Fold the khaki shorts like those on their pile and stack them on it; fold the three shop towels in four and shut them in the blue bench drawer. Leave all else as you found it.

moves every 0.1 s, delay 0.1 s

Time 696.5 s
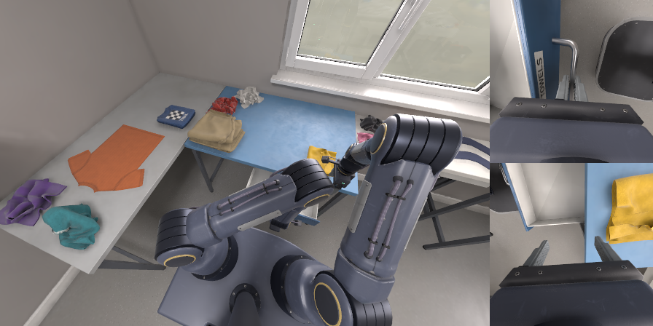C557 R602680334499600500532500595090e573560294 L541725306508596525469526409010e537590290

hold
L500500500
hold
L499500498498500500500
L498501495497500501500
L497501494497499501500
L497501494497500501500
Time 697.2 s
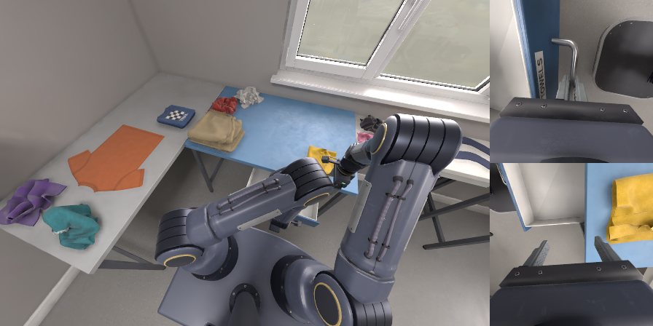C557 R602679334499600500532500595090e573560294 L540725304507597522469523408010e536590291

hold
L499500498
L499500499499500500500
hold
hold
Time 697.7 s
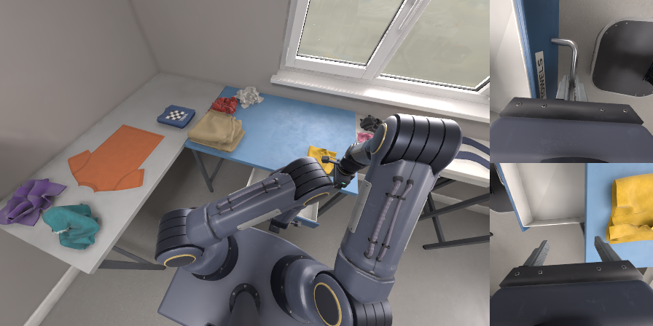C557 R602679334499600500532500595090e573560294 L540725303507598520468521407010e536590291

L499500498499499501500
L498500495497499501500
L497500493496500501500
L497500494497500501500
L498500496498500500500
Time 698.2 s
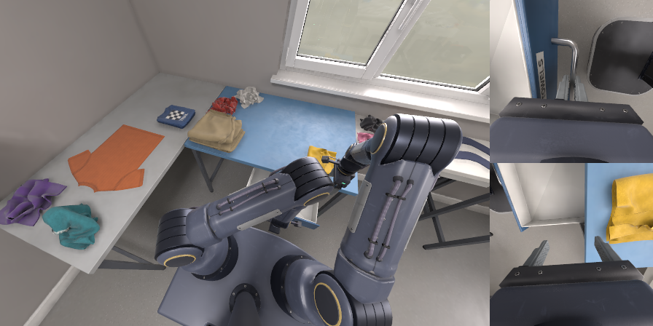C557 R602679334499600500532500595090e573560294 L539725302505599516468517407010e536589291

hold
hold
hold
L499500497498500500500
L498500494
L497500493497500501500
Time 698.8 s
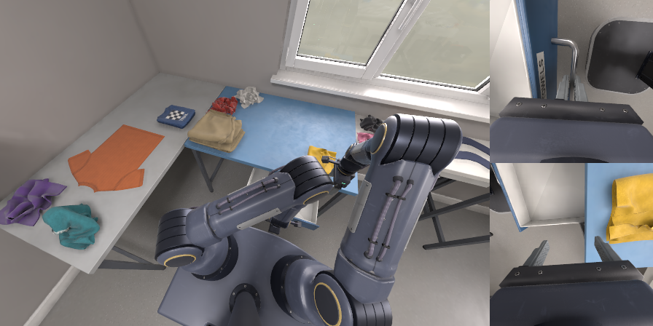C557 R602680334499600500532500595090e573560294 L539725300505599514468515406010e536589291

L497500493
hold
L499500497499500500500
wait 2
L499500497499500500500
L498500494498500501500
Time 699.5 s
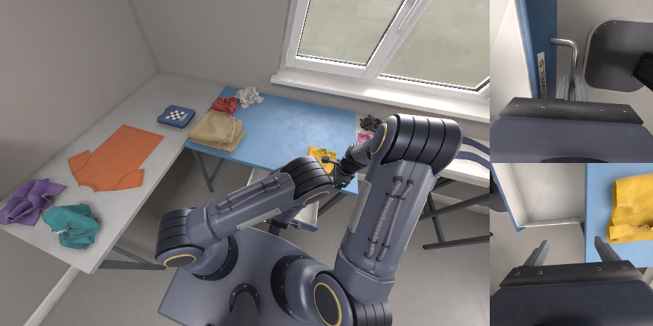C557 R602679334499600500532500595090e573560294 L538725299504599512468513406010e536589291

L497500492497500501500
L497500493497500501500
hold
L499500498
hold
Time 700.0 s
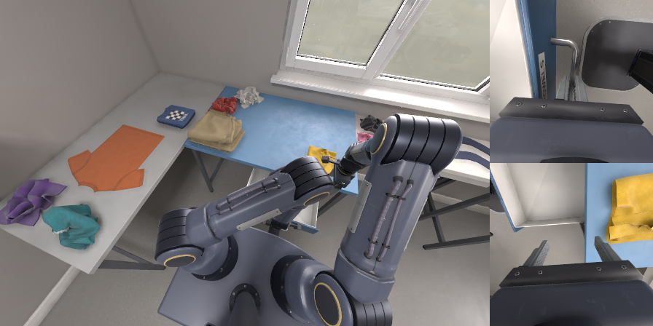C557 R602679334499600500532500595090e573560294 L537725296503600509468509406010e536589291

hold
L500500499499500500518
hold
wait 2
L499500500
hold
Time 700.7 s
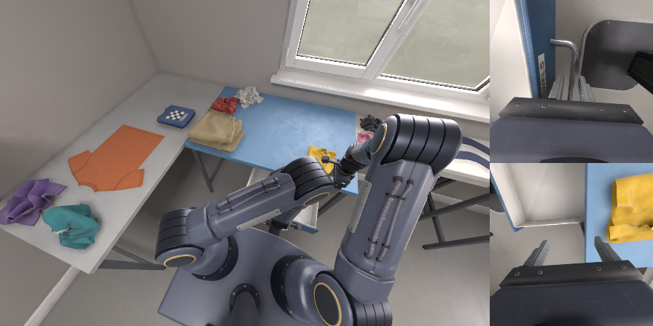C557 R602679334499600500532500595090e573560294 L537726296503600508468508406028e536589291

hold
hold
L499488499
L499476500
L500470501
L500471501
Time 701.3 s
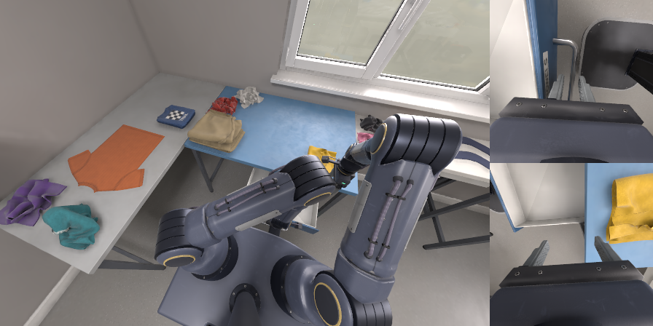C557 R602679334499600500532500595090e573560294 L537719296503600508468508406028e534581286

L500472501
L500473502
L500473503
L500474503500500500505e490481477
L498474507e489482482
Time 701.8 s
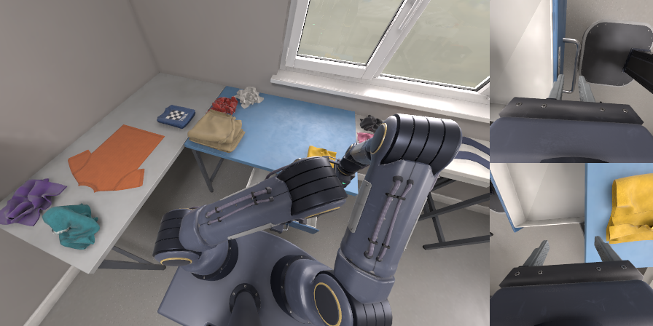C557 R602680334499600500532500595090e573560294 L538704298503600508468508406028e528568275

L495475511499500500509e487482492
L492474518498500499500e483481505
L488474523497500499504e481481514
L484474529497500499500
L481475533496500499505
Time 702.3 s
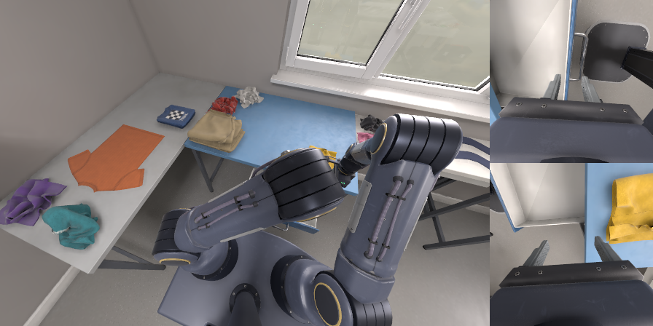C557 R602679334499600500532500595090e573560294 L535692305504600505468506405041e521560276

L479477534496500498500
L478478535497500498504
L477479535497500498500
L477481533498500498504
L476484529499499497500e478493518
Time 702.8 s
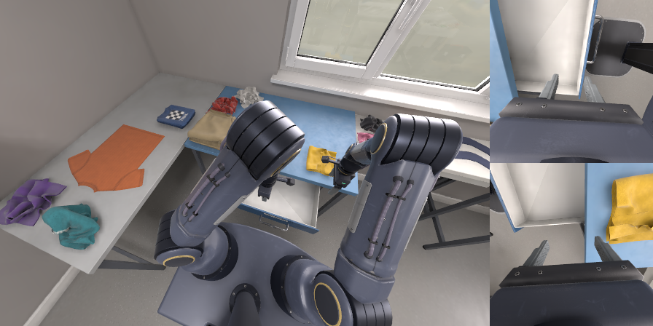C557 R602679334499600500532500595090e573560294 L523678325508600498468500405054e504550292

L475485528499499497504
L474485529499498497500
L472486529499497496504
L469486530499495496500
L468487529499495496504e475498517
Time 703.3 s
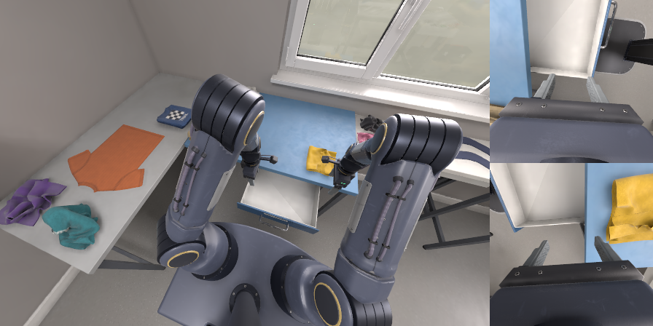C557 R602679334499600500532500595090e573560293 L509670341514599496472500404062e490547302

L466488529499494495500e476500517
L465490529499494495504
L463491531499493495500
L465492528499494495500
L477495517500496497500
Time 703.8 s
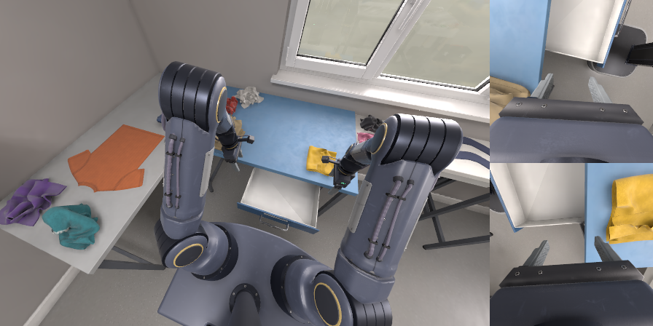C557 R602679334499600500532500595090e573560293 L491665358524597496483500401070e476548311

L492498505
hold
hold
hold
hold
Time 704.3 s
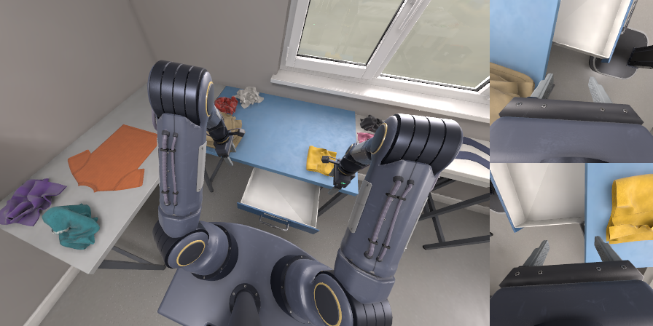C557 R602679334500600500532500595090e573560293 L487664361525597496485500401070e475548311

hold
hold
L501500499
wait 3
R498499508500506500496
R496500517500512500493
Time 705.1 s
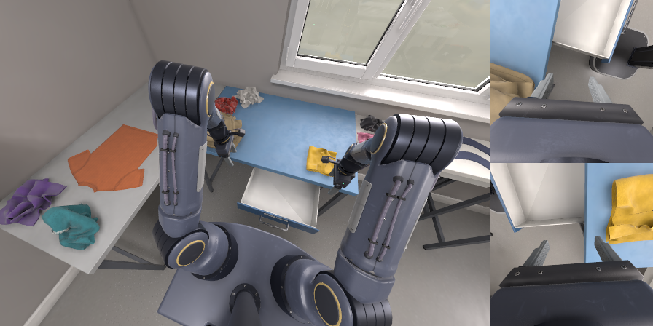C557 R602679335499600500535500594090e572560294 L488664361525597496485500401070e475548312

R495500521500515500500
R496500521500516500491
R496500521500515500500
R496501520500515500496
R496501519501515499500
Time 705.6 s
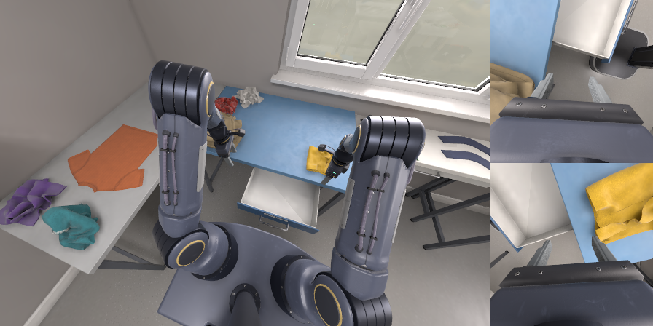C557 R600680346499600500560501580075e568566300 L488664361525597496485500401070e475548311

R497501519501515499497
R497501518500514500500
R497502518500515500496
R497502518500515500500e491517511
R497502517500515500497e492517511
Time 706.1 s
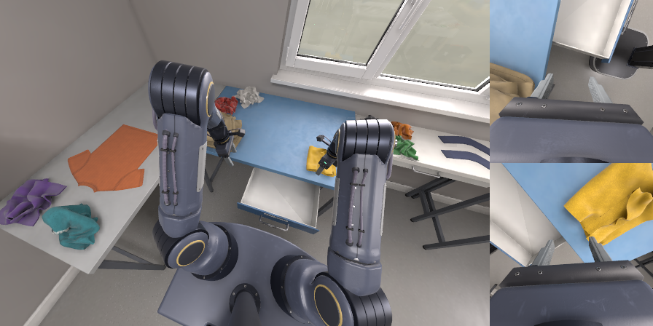C557 R599681357500600500580500560068e563574306 L488664360525597496485500401070e475548311

R498502517501515500500e495516510
R499502517501515500497
R498502515500514500500
R498502515500514500497
R498503516501515499500
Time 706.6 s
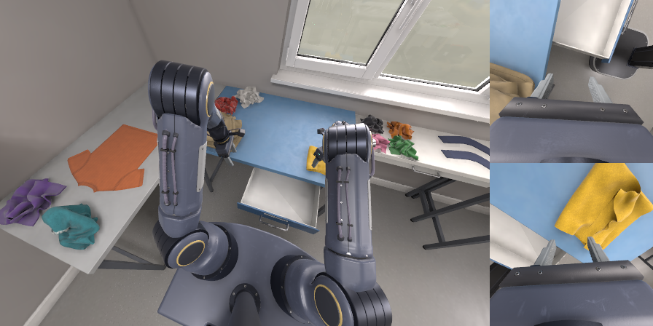C557 R598682365500600500592500539059e561580310 L488664360525597496485500401070e475548311

R499503515501515499500
R499503514501515499500
R499504514500515498495
R499505514500515498500
R499505513501514498497
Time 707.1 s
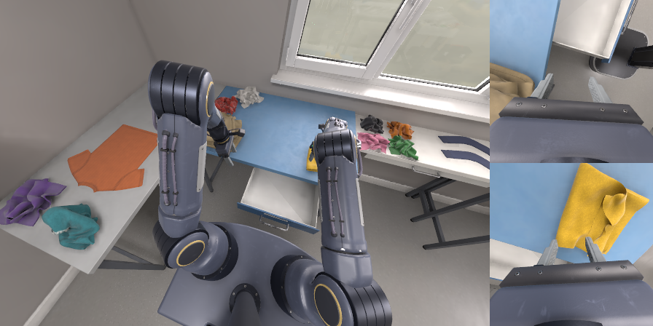C557 R597685374503600500600497509054e560590314 L488664360525597496485500401070e475548311

R500505513501514498500
R499505514500515497500
R500505513500515497500
R500506512500515497495
R500506512500515497500
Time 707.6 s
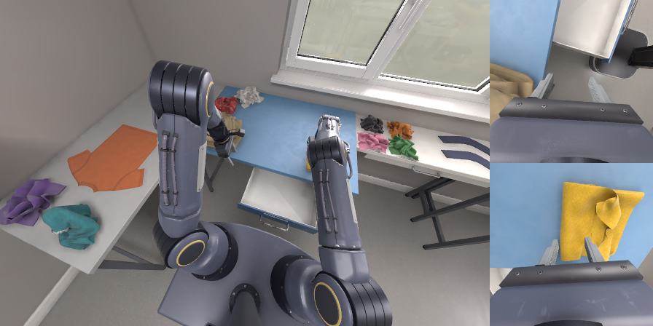C557 R597688382508600498598492481046e560601317 L488664360525597496485500401070e475548311

R500506511500514497500
R500504506500508499500
hold
hold
hold
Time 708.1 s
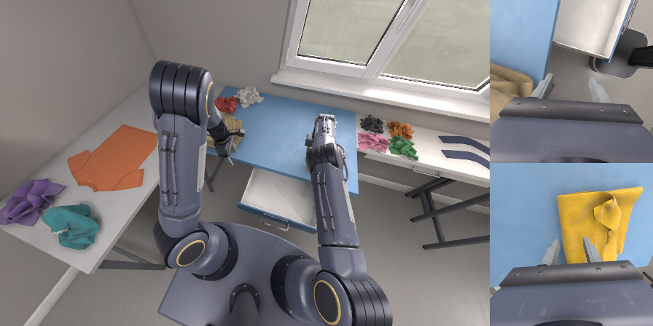C557 R597690385510599497594490469046e562608318 L488664360525597496485500401070e475548311

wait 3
R500498499
hold
hold
R500499498
hold
R499505499
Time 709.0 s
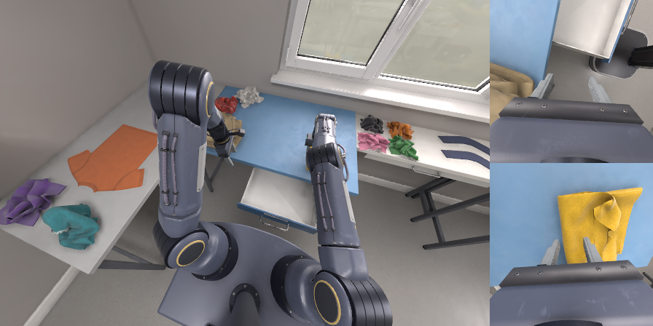C557 R597689385510599497594490469046e562607318 L488664360525597496485500401070e475548311

R498516499500500499500
R498521499
R498516499
R500509499
R500505499
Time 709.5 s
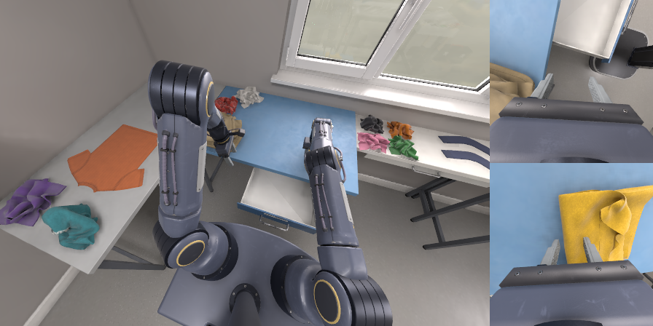C557 R596697385511599497594489469046e562613318 L488664360525597496485500401070e475548311

R500502499
hold
hold
R500500498500501499497
R500500498500501499495
R500500499499500499500
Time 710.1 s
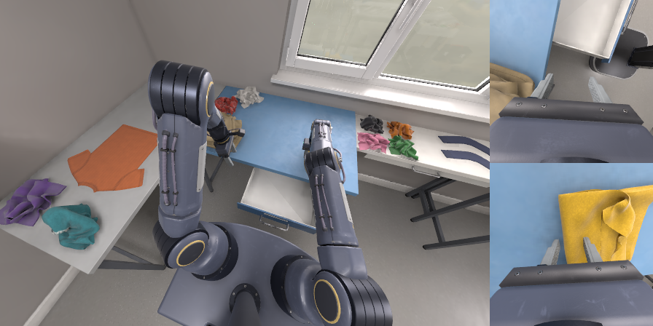C557 R596698386511599497594488468046e562613318 L488664360525597496485500401070e475548311

hold
R500501499500500498500
hold
R501501498500500498490
R501501498499500498489 L500499499
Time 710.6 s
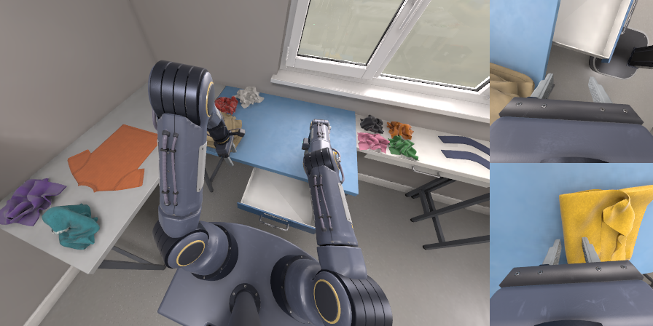C557 R596698386513599496594487468035e562614319 L488664361525597496485500401070e475548311

R501500498499500497500
R501500498499500497496
hold
R500500499499500498494
R500500499499500496500
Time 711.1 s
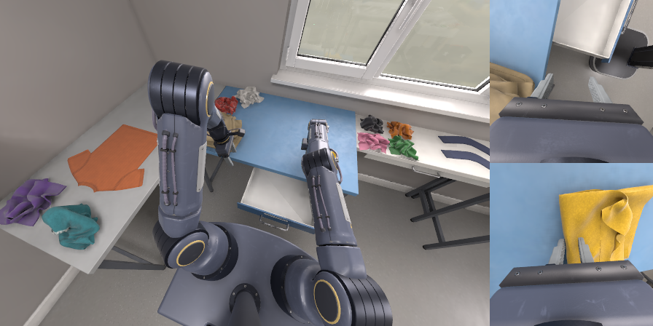C557 R596698386516598494593483469021e561616319 L488664360525597496485500401070e475548311

R500500498499500495494
R500501498499500495500
R500501498499500496500
R500501499499500497500
hold
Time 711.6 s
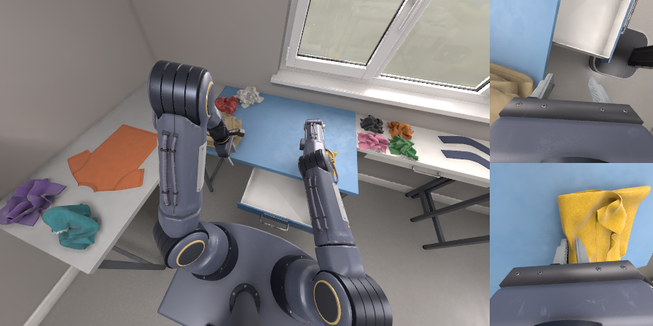C557 R596698386524597492592475469015e559617319 L488664360525597496485500401070e475548311

hold
R501501498500500500493
hold
hold
hold
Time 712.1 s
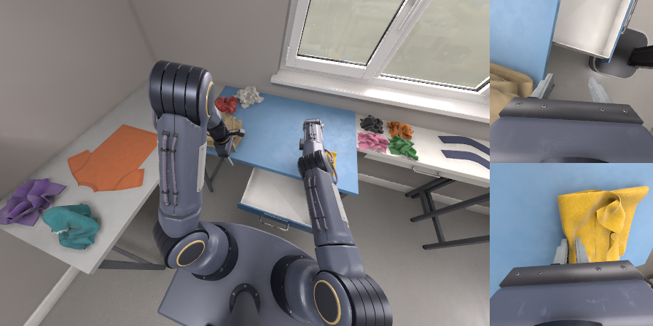C557 R596698386525596492591473469010e559618319 L488664361525597496485500401070e475548311

R500502498500500501495
R500503498500500501495
hold
hold
hold
R501503498
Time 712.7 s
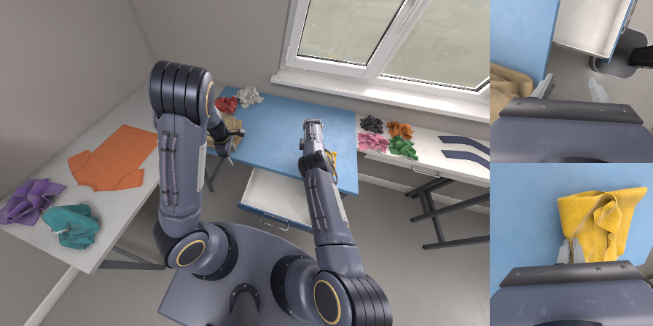C557 R596697386525596492591473470006e559618319 L488664361525597496485500401070e475548311

hold
R500503498
R500503497500500501490
hold
hold
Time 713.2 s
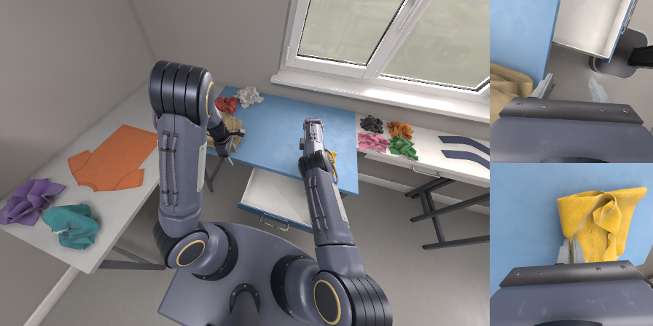C557 R596697386525596492592474470006e559618319 L488664361525597496485500401070e475548311

hold
hold
hold
R500498497502500504500
R501491495503500508500
R501487494503500509500e501481500
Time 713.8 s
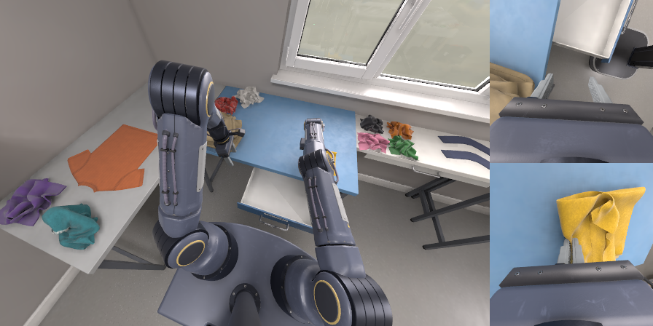C557 R596696385522597493592477469004e559613319 L488664361525597496485500401070e475548311

R502484495502500507500
R502483495503500506500
R502485495503500506500
R501486494504500505500
R502487494504500504500
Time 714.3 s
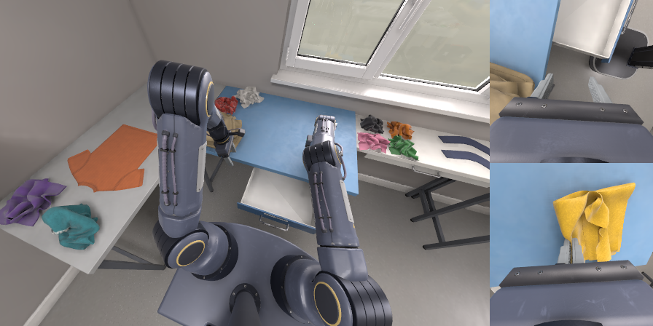C557 R597689383509600498594491468003e559602317 L488664360525597496485500401070e475548311

R501487495505500504500
R501488495505500503500
R501488494506500502500
R501490494506500501500
R500493496
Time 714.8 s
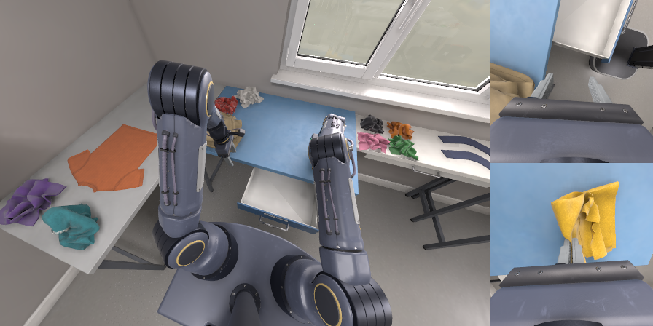C557 R598683380504600508595499468003e558590314 L488664360525597496485500401070e475548311

hold
hold
hold
hold
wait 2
R493493498501500500500
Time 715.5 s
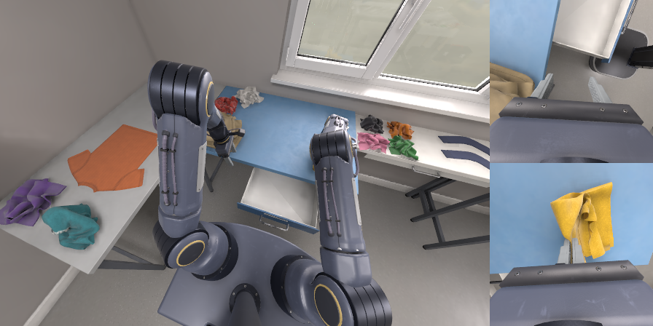C557 R598681380504599510595499468003e558590314 L488664360525597496485500401070e475548311

R487487498502500500500
R483484498
R483485497501500500500
R483486497501500500500
R482487497501500500500
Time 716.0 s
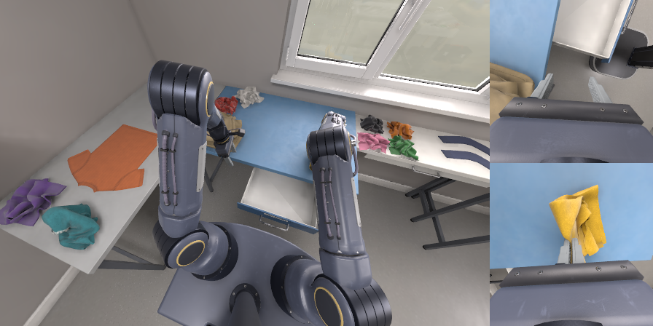C557 R592676380504599512595500468003e553584311 L488664360525597496485500401070e475548311

R482488498501500499500
R481489498502500499500
R481490497
R480489497501500500500e484494494
R480490497e483495494
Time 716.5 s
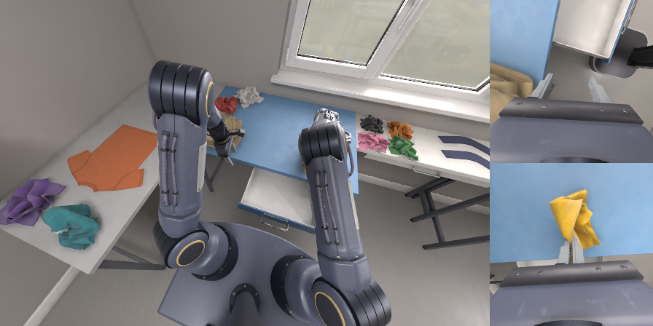C557 R582670379505599514595500468003e546578308 L488664360525597496485500401070e475548311

R479491497501500500500
R479491497
R479492497501500500500
R487496498
hold
